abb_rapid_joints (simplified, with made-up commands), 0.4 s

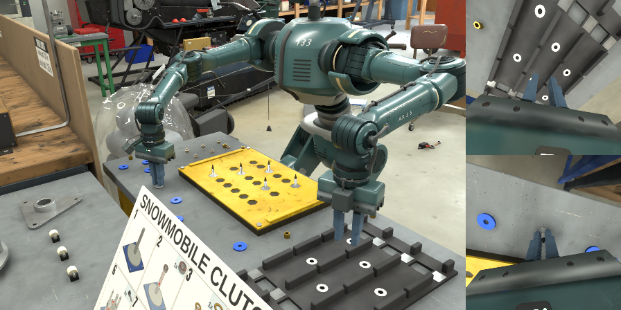R joints 85 4 -103 49 95 -77 17, 583 -42 20, 1 0 -100, 47 -88 1, 9. L joints 109 75 -118 73 97 -82 17, 442 561 102, 0 0 -100, -35 94 0, 22. Torso joints 310. Base. Camera 979 1039 585, -48 -78 -40, -84 54 -5
T_ROB_R: MoveAbsJ [85.3,4.2,-103.1,48.7,95.0,-76.7,16.6], v10, fine, tool0;
T_ROB_R: g_MoveTo 9.1;
T_ROB_L: MoveAbsJ [108.9,74.9,-117.7,73.5,97.1,-82.3,17.3], v10, fine, tool0;
T_ROB_L: g_MoveTo 22.0;
Set_torso [309.7];
Set_base [0.0,0.0,0.0];

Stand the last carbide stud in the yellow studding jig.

T_ROB_R: MoveAbsJ [85.9,4.3,-102.8,49.6,95.1,-77.2,17.3], v10, fine, tool0;
T_ROB_R: g_MoveTo 0.1;
